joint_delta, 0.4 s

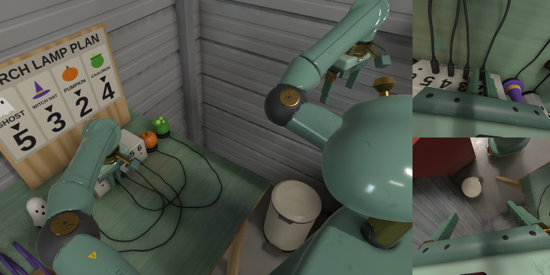R joints 114 -23 65 108 6 151 26, 404 -402 1113, 0 0 -100, 0 100 0, 110. L joints 106 23 -103 58 120 -93 81, 674 211 898, 13 5 -99, -31 95 1, 11. Torso joints 244. Base. Camera 102 265 1551, 59 -41 -69, -58 -81 -2

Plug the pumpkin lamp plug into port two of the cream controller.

R499500500498500501501500 L497493503480493503488489 B500500500
